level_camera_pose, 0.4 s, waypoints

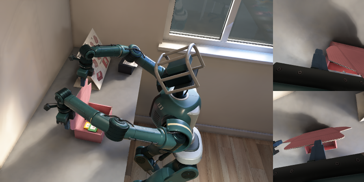R -216 882 1093, -15 99 2, 19 1 98, 0. L -267 999 882, 0 100 0, 19 0 98, 0. Base. Camera 2031, 6 64 77, 100 -9 0
R446721523485599502519501598000 L433750470500600500519500598000 B500500500

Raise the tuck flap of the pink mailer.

R455728522486599502518501598000
